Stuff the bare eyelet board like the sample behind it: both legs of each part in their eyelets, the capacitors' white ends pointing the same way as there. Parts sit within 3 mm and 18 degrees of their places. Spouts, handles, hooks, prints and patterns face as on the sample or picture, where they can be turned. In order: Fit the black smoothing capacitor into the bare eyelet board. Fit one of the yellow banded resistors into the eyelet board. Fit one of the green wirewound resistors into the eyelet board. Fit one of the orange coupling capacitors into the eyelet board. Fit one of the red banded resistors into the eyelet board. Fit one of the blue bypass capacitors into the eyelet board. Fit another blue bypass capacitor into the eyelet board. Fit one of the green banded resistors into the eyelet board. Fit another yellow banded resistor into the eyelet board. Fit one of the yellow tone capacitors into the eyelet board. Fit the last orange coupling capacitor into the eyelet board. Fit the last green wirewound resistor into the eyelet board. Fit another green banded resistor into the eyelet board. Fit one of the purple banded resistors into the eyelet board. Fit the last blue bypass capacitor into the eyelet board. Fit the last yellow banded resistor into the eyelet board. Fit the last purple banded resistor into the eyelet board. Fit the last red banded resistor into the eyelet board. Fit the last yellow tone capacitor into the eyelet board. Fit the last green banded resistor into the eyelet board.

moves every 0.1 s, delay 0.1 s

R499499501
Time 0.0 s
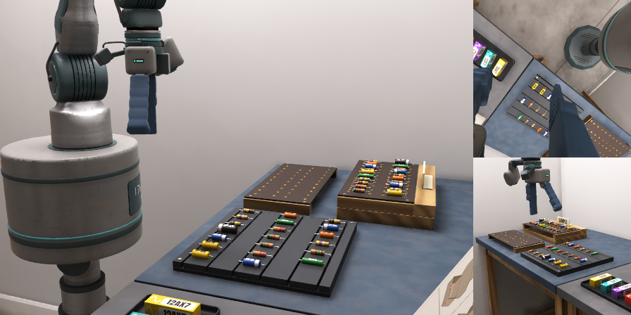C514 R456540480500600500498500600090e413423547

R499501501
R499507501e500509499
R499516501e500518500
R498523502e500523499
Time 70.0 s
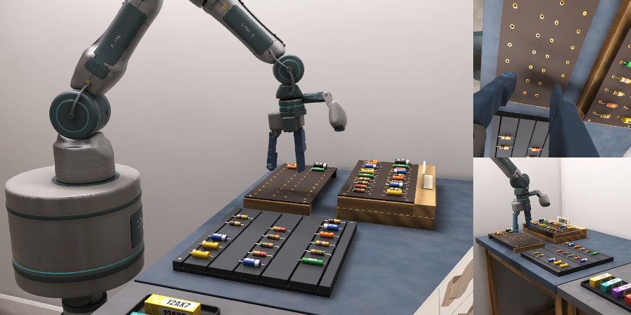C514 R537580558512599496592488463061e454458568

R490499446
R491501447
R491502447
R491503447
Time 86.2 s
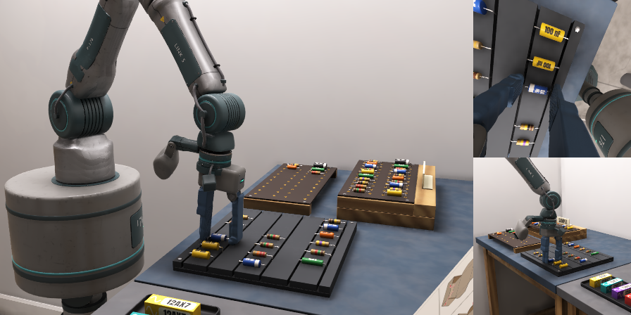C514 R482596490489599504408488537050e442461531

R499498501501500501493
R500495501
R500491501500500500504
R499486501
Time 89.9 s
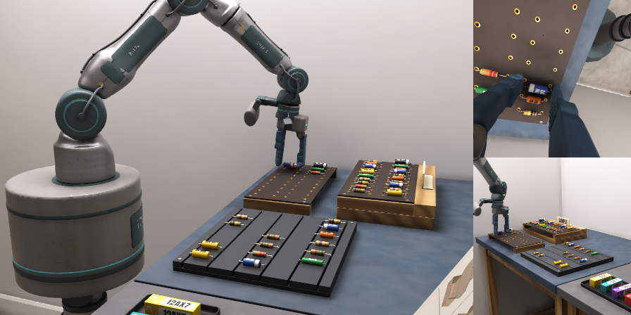C514 R532590615489599505408488537050e465469591

hold
hold
R499499498
R499499497
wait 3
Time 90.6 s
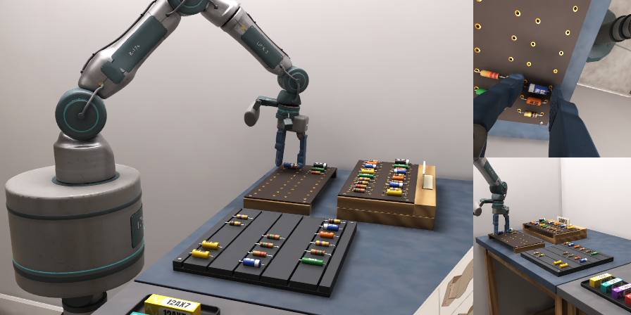C514 R532590614489599505408488537050e465469591

R499499499
R500501499
R500503499500501500500
R500504499
R499504499
R499504499
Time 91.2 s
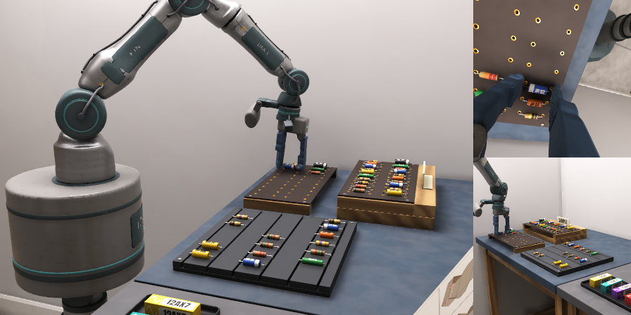C514 R532592614488599505408488538050e466470591

R499504499
R499502499
R499501499
hold
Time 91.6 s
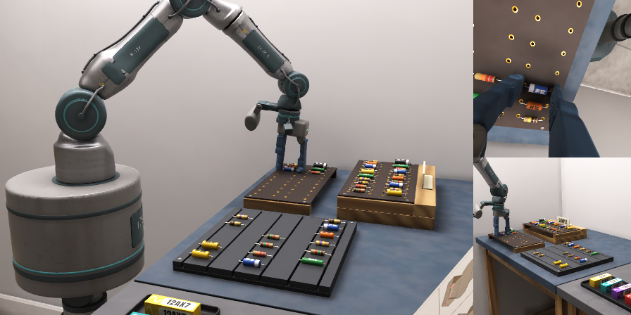C514 R532594614488599505408488538050e467470591

hold
R499499499500500500510
R499499499500500500506
hold
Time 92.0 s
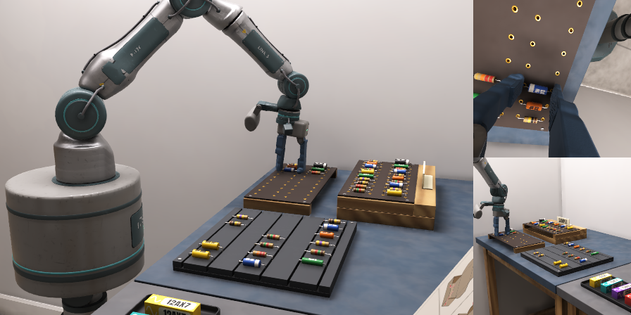C514 R532594614489599504408488537059e467470591

hold
R500498499
R499491499
R500482496
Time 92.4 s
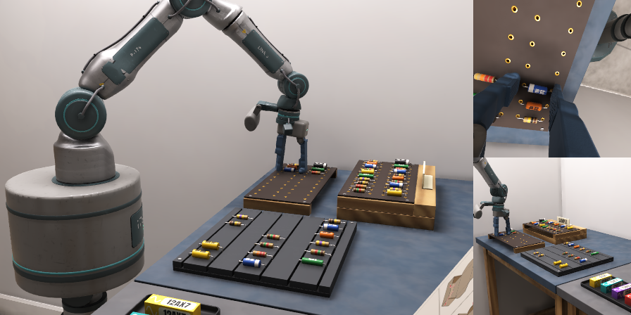C514 R532593614489599504408488537056e466470591

R500477483
R501478467
R502482454500500500503
R503486448
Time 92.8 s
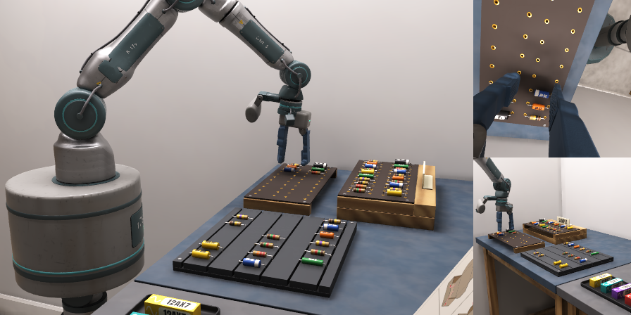C514 R533585605489599505408488537056e463466587

R503490446
R503492446
R503494446
R503495446
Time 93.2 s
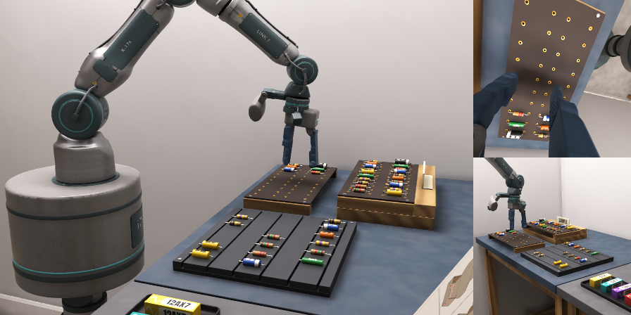C514 R534581582489599505408488537059e462464577

R503497445
R503498446
R504498446
R504499446
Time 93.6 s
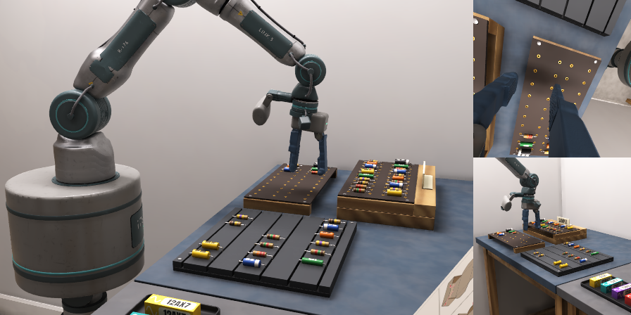C514 R536580559489599505408487537059e463465566

R503501446
R503501446
R503502446
R503504447
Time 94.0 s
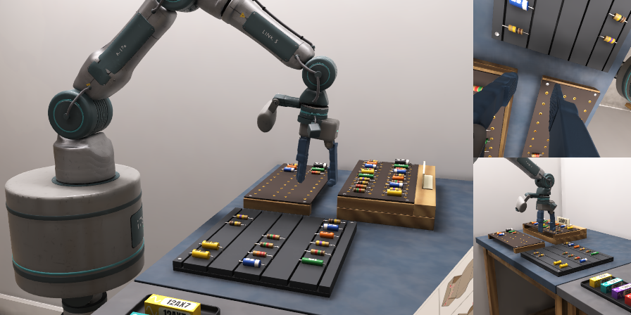C514 R538581533489599505408487537059e466469552

R503506447500499501500
R504507448
R503510453499500500500
R502512460
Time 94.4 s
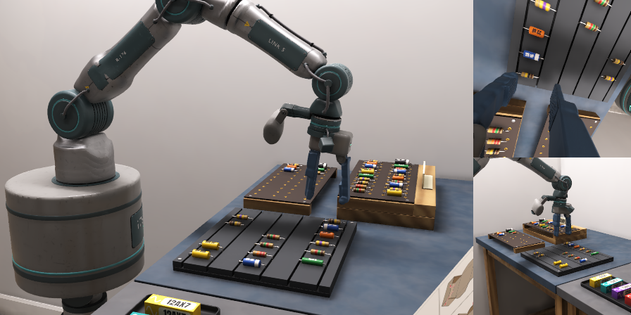C514 R540585511487599506408486537059e469477541

R501513472
R501513484
R500508494
hold
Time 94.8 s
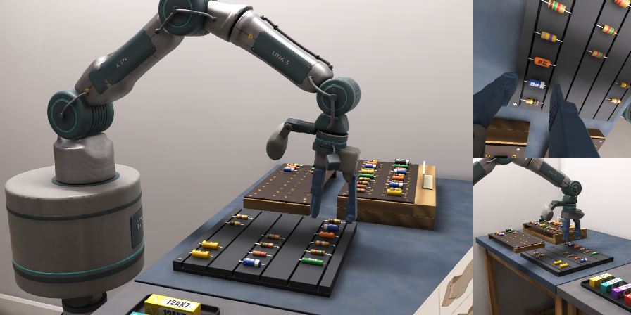C514 R540590502488599505408486537059e471482536

hold
hold
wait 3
R499498502
R499498503
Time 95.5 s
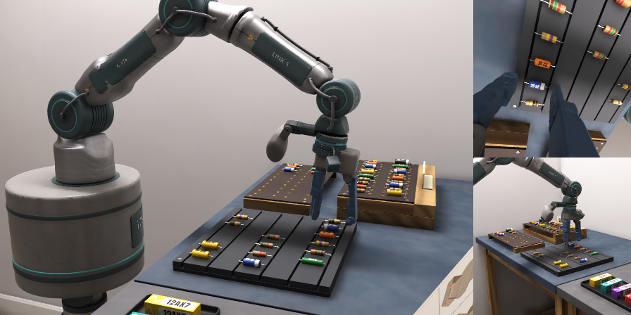C514 R540591502488599505408487537059e472482536

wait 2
R499499501
hold
R499501501
R498506502
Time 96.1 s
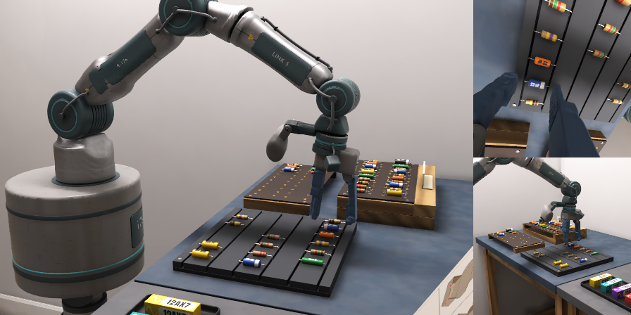C514 R540591503488599505408487537059e472482536

R498511502
R499511501
R499508501
R499505501
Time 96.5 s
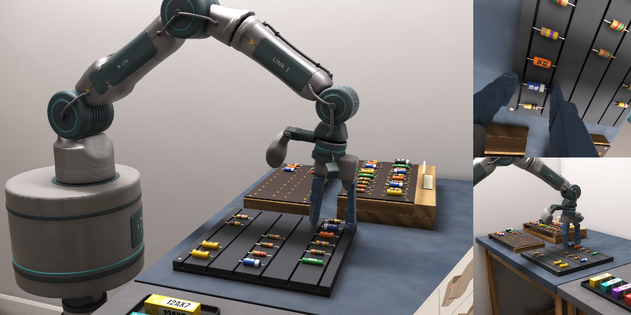C514 R540595503488599505408487537059e473484536

R499502501
hold
hold
R499500501500500500486
hold
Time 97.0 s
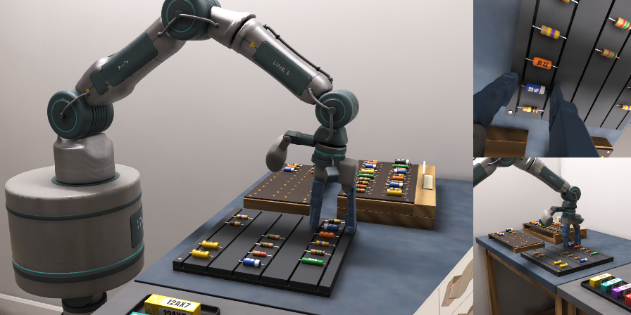C514 R540596503488599505408487537058e473484536

hold
hold
hold
hold
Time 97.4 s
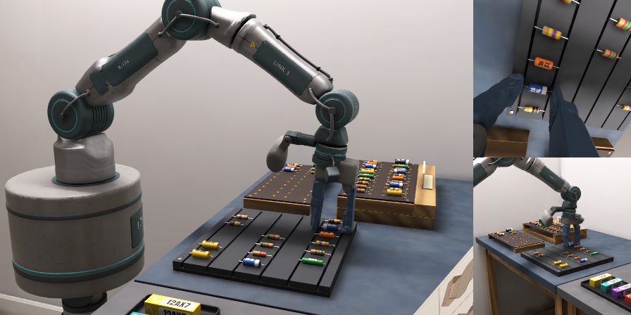C514 R541596503489599504408488537050e473484536

R497499501500500501493
R498498501
R499495501
R499491501500500500504
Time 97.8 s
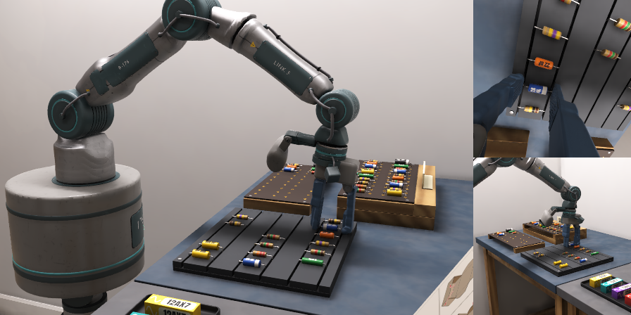C514 R541596503488599504408487537050e473485536

R499486501
R499483501500500500500
R500480504
R501478513
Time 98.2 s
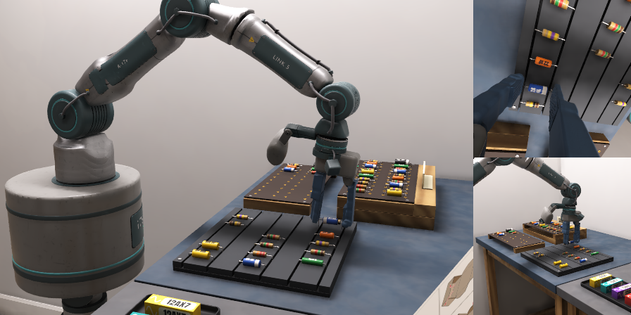C514 R541591503488599505408487537050e472482537

R501478526
R501481540
R502484550
R502488554
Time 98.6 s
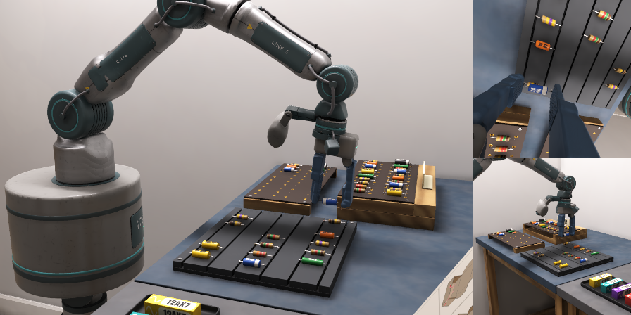C514 R542584513488599504408487537050e470477543

R502492555
R502494556
R502495556
R502497556
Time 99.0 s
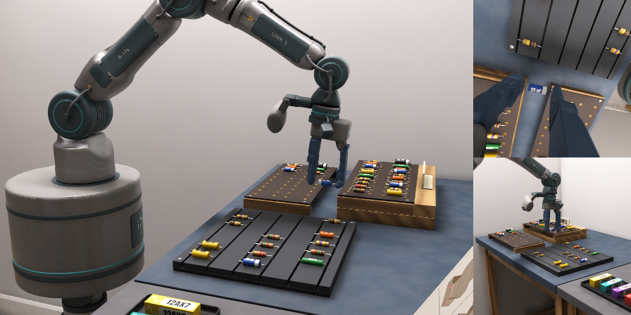C514 R543580539488599504408487537050e468471557

R502498556
R503499556
R503501556
R502503556
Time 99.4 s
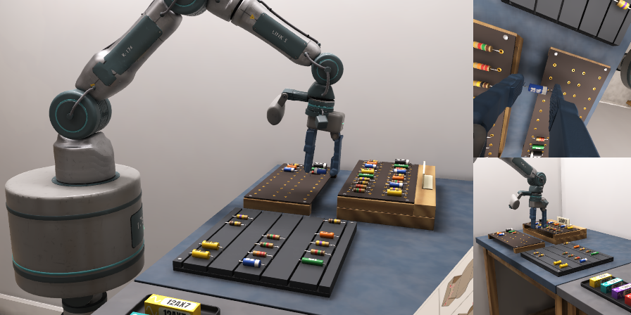C514 R545580559488599504408487537050e469470565

R502504555501500499500
R502506554
R503509551
R502513547
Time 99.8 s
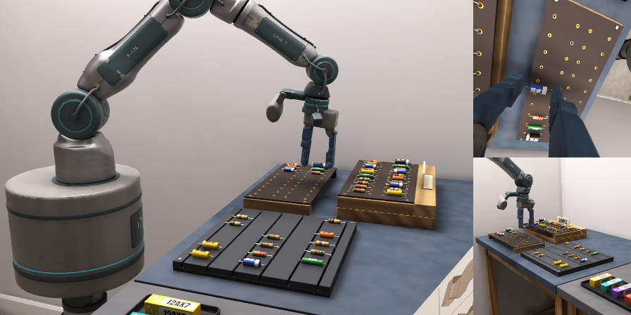C514 R546582583488599504408488537050e470471576

R501515537
R501514523
R500510510
R499505503
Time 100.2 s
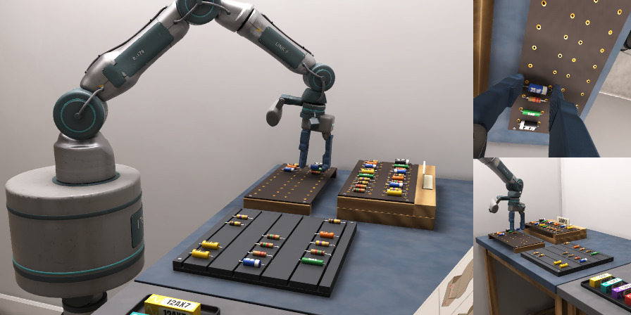C514 R547588599488599504408488537050e473475584

hold
hold
hold
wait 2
R499499497
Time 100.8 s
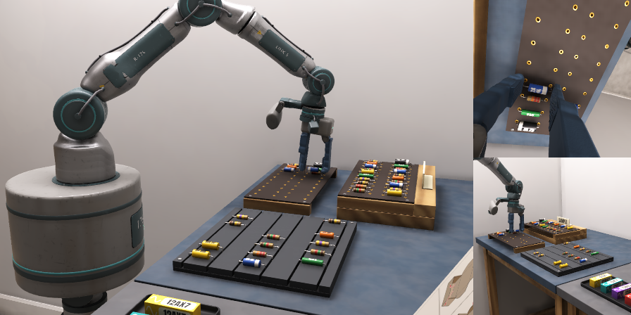C514 R547590600489599505408488537050e473476584

hold
hold
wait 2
R500501500
R500503500
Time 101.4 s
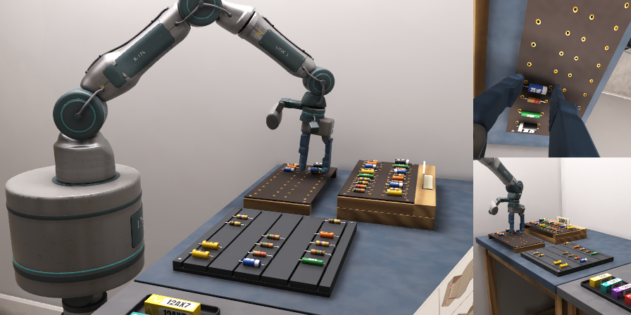C514 R547590599489599505408488537050e474476584

R499504500
R499504500
R499504500
R499504500
